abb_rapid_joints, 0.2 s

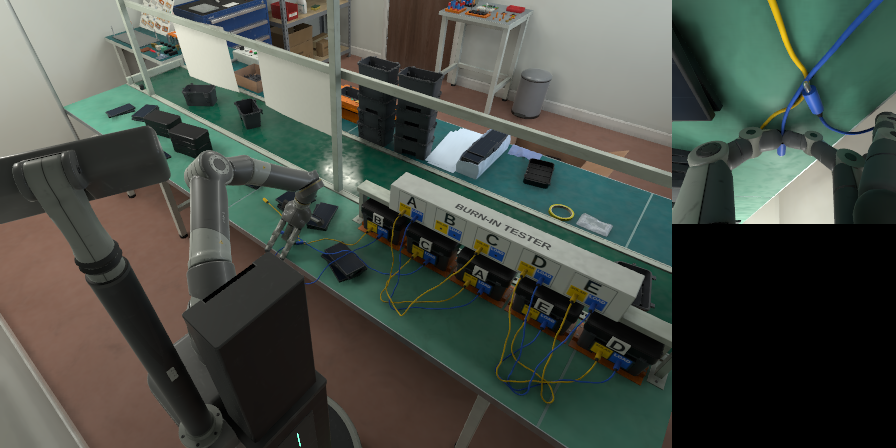R joints 32 65 -49 88 -83 -82 -13, 411 -501 757, 30 18 -94, -34 94 7, 0, tips 0 -15 158, 30 119 162, 0 9 161, -30 119 161. Torso joints 704. Base. Camera -519 213 1868, 51 -53 -68, -74 -67 -3
MoveAbsJ [32.0,65.4,-48.8,87.8,-83.0,-81.5,-13.4], vmax, fine, tool0;
g_MoveTo 0.0;
Set_thumb [0.0,-14.6,158.4];
Set_index [30.3,118.8,162.2];
Set_middle [0.0,8.5,160.9];
Set_ring [-30.3,119.4,161.3];
Set_torso [704.2];
Set_base [0.0,0.0,0.0];

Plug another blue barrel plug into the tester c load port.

MoveAbsJ [31.9,65.0,-48.9,88.1,-83.2,-81.8,-13.0], vmax, fine, tool0;
Set_thumb [0.0,-2.6,151.1];
Set_index [30.3,110.1,168.8];
Set_middle [0.0,-11.4,147.4];
Set_ring [-30.3,111.3,167.3];
